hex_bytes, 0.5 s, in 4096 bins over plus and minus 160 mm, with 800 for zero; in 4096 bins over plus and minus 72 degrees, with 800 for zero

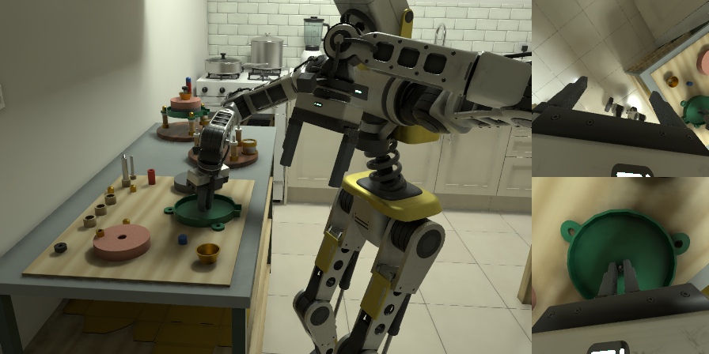R -162 544 1143, -15 98 14, 69 0 72, 12. L 80 264 706, -24 95 -19, -61 0 79, 110. Base. Camera 575, 1 37 93, 100 -2 0

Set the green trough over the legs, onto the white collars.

8BB845703800800800FF9800800800800800800000800800800
